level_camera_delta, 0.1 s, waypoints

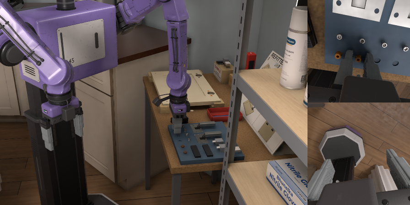R -258 568 915, 0 100 0, -67 0 -74, 94. L 97 735 1263, 0 100 0, 14 1 -99, 22. Base. Camera 1548, 0 44 90, 100 -1 0

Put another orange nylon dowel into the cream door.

R499500500500499500500 L500500500500500500500 B500500500
